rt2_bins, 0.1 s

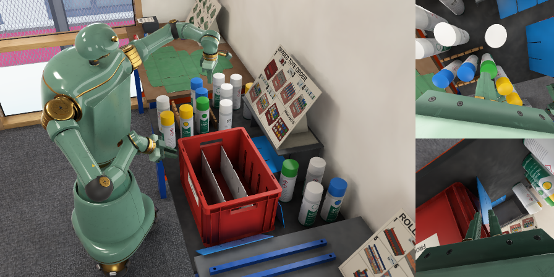R 407 27 135, 57 57 -59, -52 81 28, 17. L 423 400 302, 0 0 -100, 14 -99 0, 0. Base. Camera 1014 -1071 1264, -29 71 -64, 92 38 1

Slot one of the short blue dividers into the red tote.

0 128 130 112 134 120 132 216 128 128 128 128 128 128 254 128 128 128
